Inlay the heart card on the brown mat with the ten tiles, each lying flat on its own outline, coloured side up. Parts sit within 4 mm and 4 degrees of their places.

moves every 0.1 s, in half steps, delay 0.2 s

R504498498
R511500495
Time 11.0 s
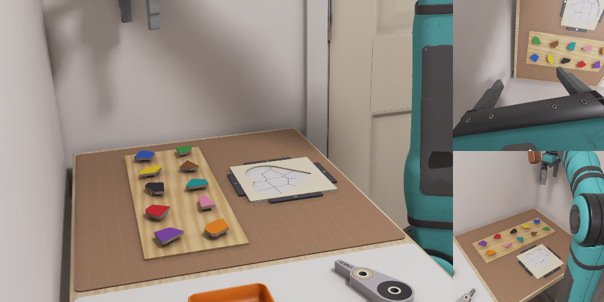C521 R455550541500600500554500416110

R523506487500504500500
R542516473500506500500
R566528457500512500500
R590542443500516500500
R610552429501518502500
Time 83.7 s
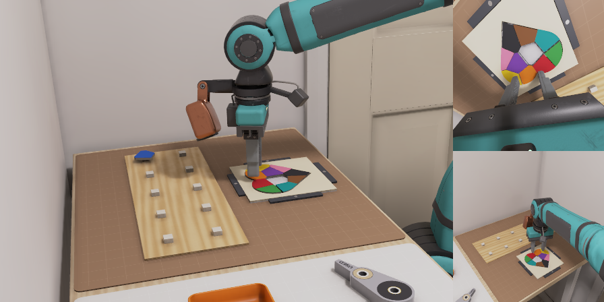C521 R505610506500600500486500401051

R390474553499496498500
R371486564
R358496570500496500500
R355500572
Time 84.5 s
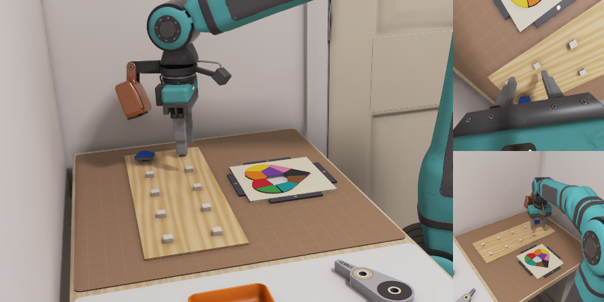C521 R468606524501600500489500401052

R419506539
R448502525501498502500
R473498513
hold
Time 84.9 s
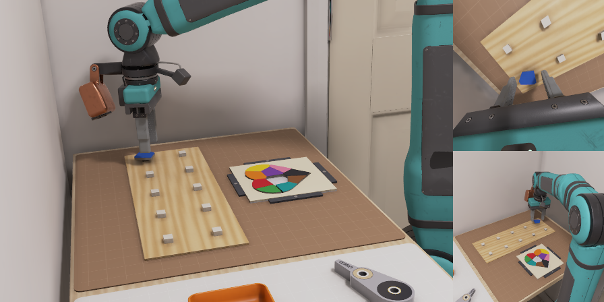C521 R453608531501600499490499400052

hold
hold
hold
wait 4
R504496500
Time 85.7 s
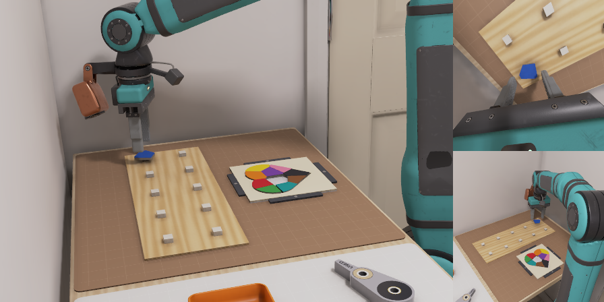C521 R451607532500600500491500400052

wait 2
R504506498
R504514500
R504520500
R504522500
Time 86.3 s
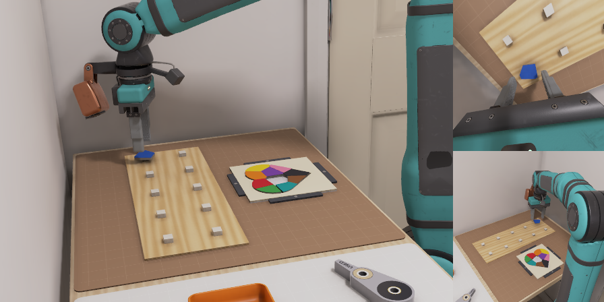C521 R451608532500600500491500400052

R504518500
R504514500
R504508500501500502500
R502504499501500502484
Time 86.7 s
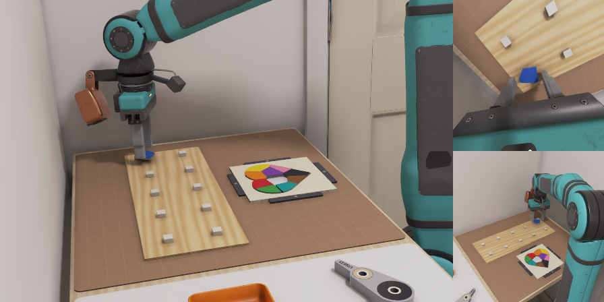C521 R452612532500600500491500400052

R502500499
hold
hold
R502498499500500500497
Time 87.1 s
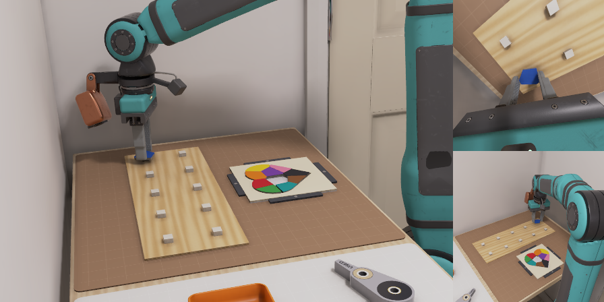C521 R452612532500600500491500400038

R502492499
R505482497
R517470494500506500500
R532462487500512500500
R559462474500524500500
R583466460500536500500
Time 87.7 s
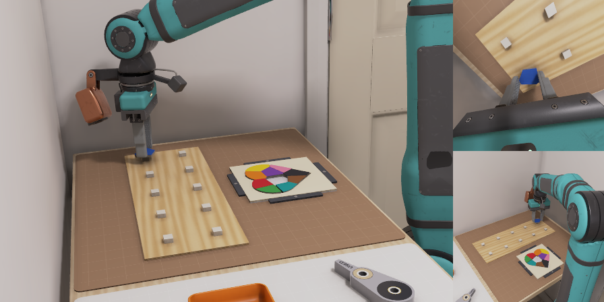C521 R453609532500600500488500401038

R610476447500548500500
R628486439500556500500
R640494435500560500500
R645498433500562500500
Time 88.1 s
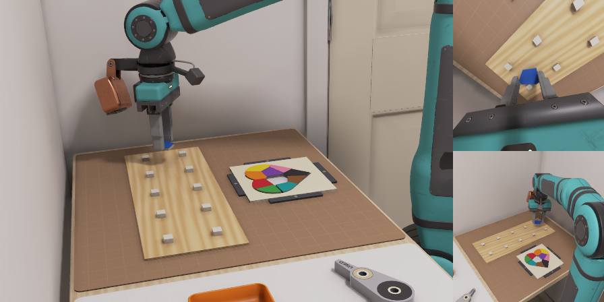C521 R470605523500600500464500407038

R647500432500562500500
R646506430500562500500
R646520430500564500500
R643534433500562500500
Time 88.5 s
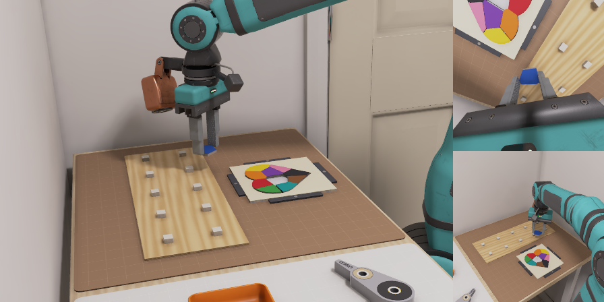C521 R489605514500600500438500421038

R631538440499556498500
R611532449499548498500
R582522463497536499500
R555512476497524499500
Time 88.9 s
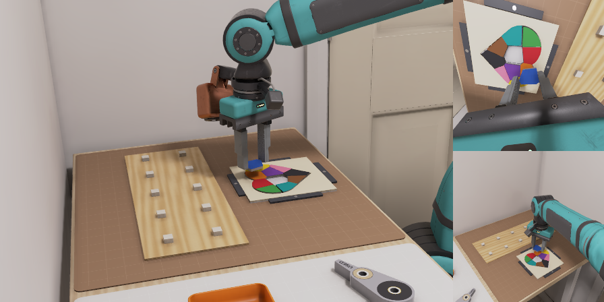C521 R510611504500600501417500444038

R530504488
R513500496500506500500
hold
hold
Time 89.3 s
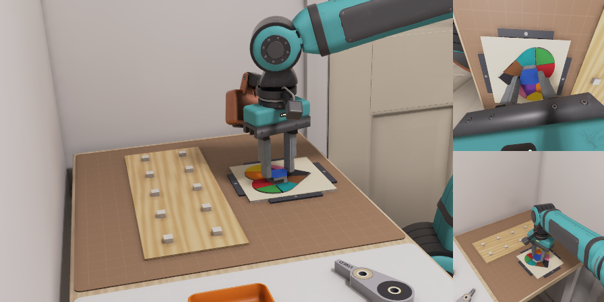C521 R517612501500600500412500453038

R500498500
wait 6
R499500503
hold
hold
hold
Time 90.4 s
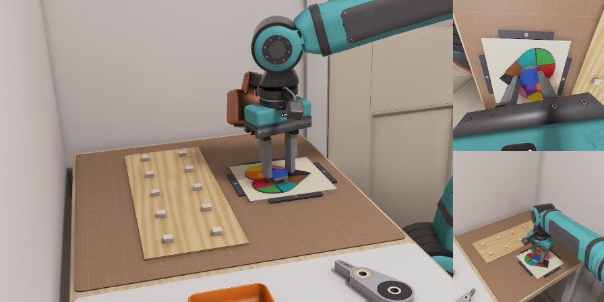C521 R517612501500600500412500453038

R500502500
R500504500499500498500
R500508500
R498508501
R500508500
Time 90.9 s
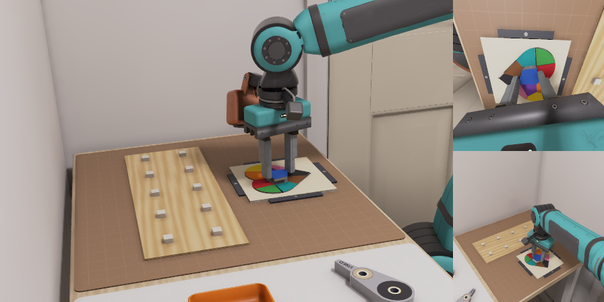C521 R516613501500600500412500453038

R500506500
hold
R501502502
hold
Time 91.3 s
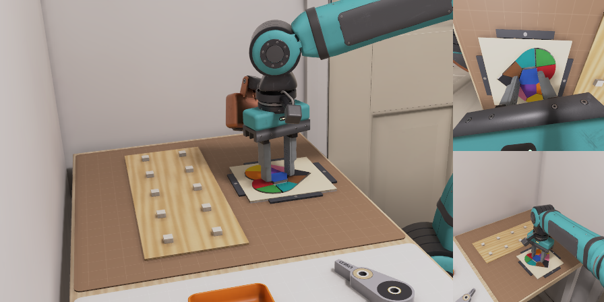C521 R516614501500600500412500453038

R501500502500500500505
hold
R500500500
hold
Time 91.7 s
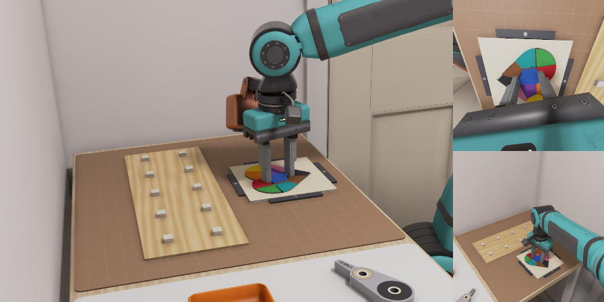C521 R516614501500600500412500453043

R500498500
R501492502
R503486501
R505476497
R509464491500500500538
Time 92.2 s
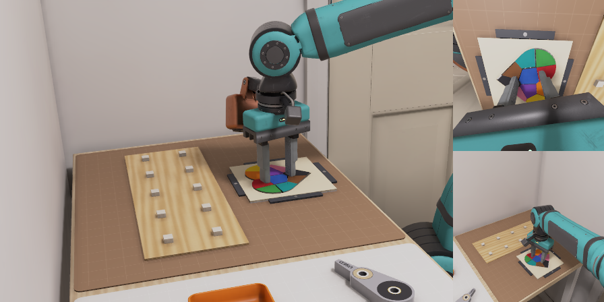C521 R516613501501600500412501453043

R517442481
R526422472500500500540
R533410467500500500526
R532410469500500500514
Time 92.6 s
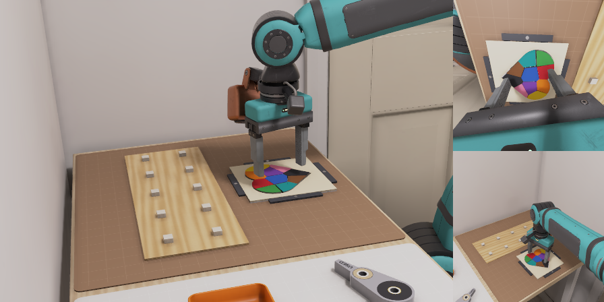C521 R518607499500600500412501453096

R525428474
R518450482
R511472490
R505486496
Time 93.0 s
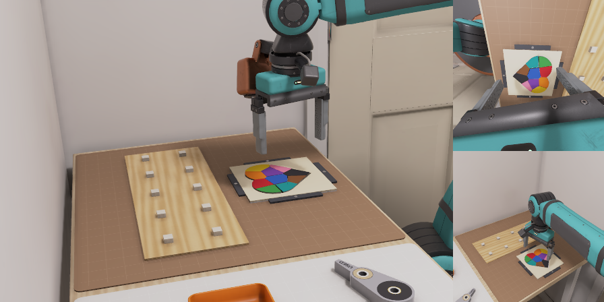C521 R523594494500600501412500453110

hold
hold
hold
hold
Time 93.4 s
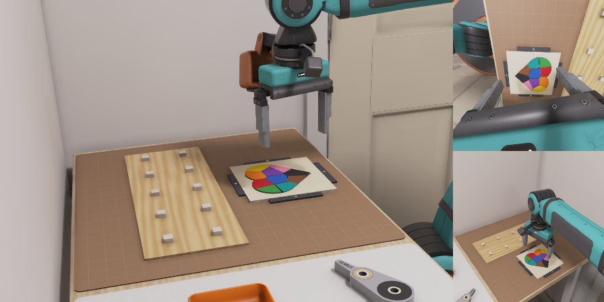C521 R523593494500600500412501453110

hold
hold
hold
hold
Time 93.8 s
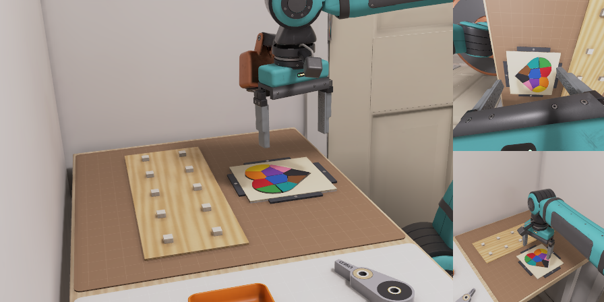C521 R523593494500600500412501453110

hold
hold
hold
hold
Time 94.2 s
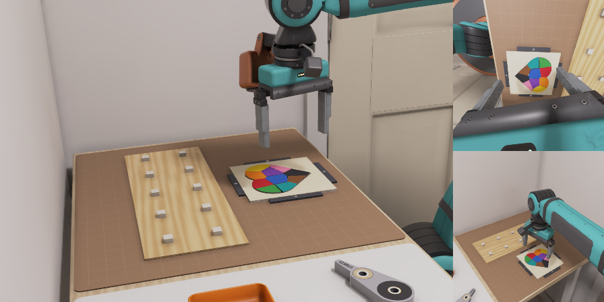C521 R523593494500600500412501453110

done
